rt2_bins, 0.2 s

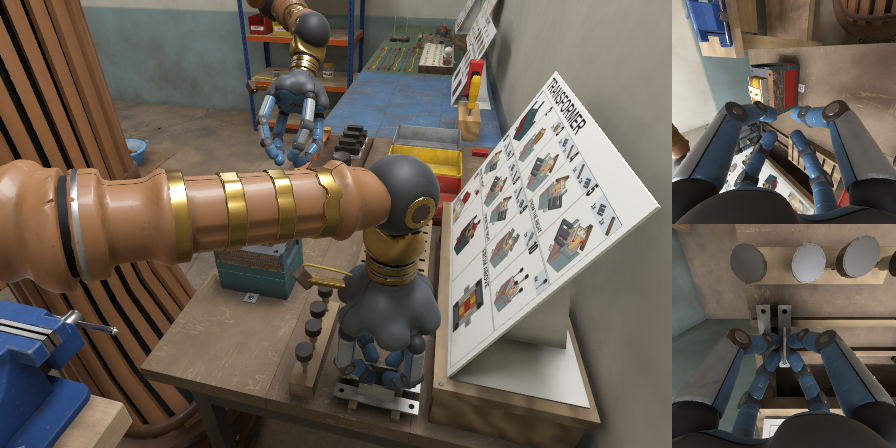R 735 -224 51, 0 0 -100, 65 76 0, 21, tips 0 -20 179, 20 0 179, 0 20 179, -20 0 178. L 448 103 186, 6 -71 -70, -74 44 -50, 35, tips 0 28 179, 27 0 179, 0 -28 179, -28 0 178. Base. Camera 788 -573 542, -27 77 -58, 95 32 0

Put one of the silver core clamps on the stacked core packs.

0 128 128 128 128 128 128 234 128 130 128 125 128 128 128 125 128 131 128 128 128 128 128 128 128 128 208 128 128 128 128 128 128 128 128 128 128 128 128 128 128 128
